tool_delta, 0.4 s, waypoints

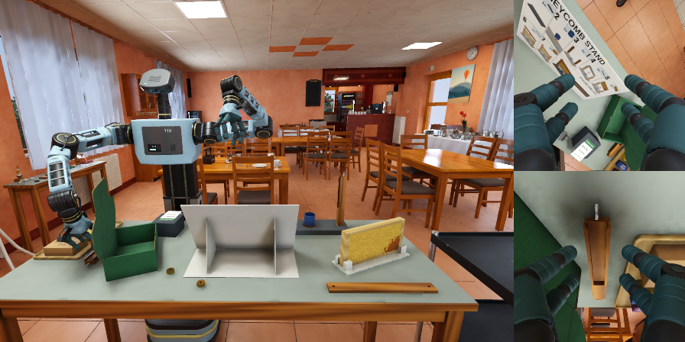R -680 502 891, 0 94 34, -100 0 1, 46, tips 19 -31 131, 19 31 131, -19 31 131, -19 -31 131. L -102 105 934, -2 90 -44, -65 -35 -68, 51, tips 18 34 131, 19 -34 131, -19 -33 131, -19 34 131. Base. Camera 590, 0 24 97, 100 2 0

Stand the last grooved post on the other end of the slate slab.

R495497532500500499501t500500500i500500500m500500500r500500500 L500500500500500500499i500500500m500500500r500500500 B500500500
